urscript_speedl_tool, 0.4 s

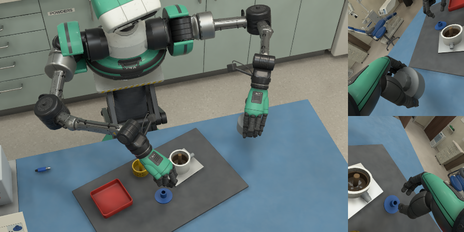R -52 1334 929, 1 100 0, 87 -1 -50, 28, tips 15 26 124, 24 69 126, 6 68 125, -10 41 65, -22 40 58. L 239 1280 1118, -1 100 -1, 23 1 97, 79, tips 15 1 125, 21 -97 127, 4 -89 126, -12 -92 122, -27 -93 108. Base. Camera 2294, -1 74 67, 100 1 0

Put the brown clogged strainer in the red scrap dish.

speedl(in_tool([0.183, -0.011, -0.067, 0.00, 0.00, 0.00]), a=5) # right
rq_move(180) # right
set_thumb([0.000, 0.000, 0.000]) # right
set_index([0.000, 0.000, 0.000]) # right
set_middle([0.000, 0.000, 0.000]) # right
set_ring([0.000, 0.000, 0.000]) # right
set_little([0.002, -0.003, 0.002]) # right
speedl(in_tool([0.000, 0.000, 0.000, 0.00, 0.00, 0.00]), a=5) # left
rq_move(85) # left
set_thumb([0.000, 0.000, 0.000]) # left
set_index([0.000, 0.000, 0.000]) # left
set_middle([0.000, 0.000, 0.000]) # left
set_ring([0.000, 0.000, 0.000]) # left
set_little([0.000, 0.000, 0.000]) # left
set_base([0.000, 0.000, 0.000])
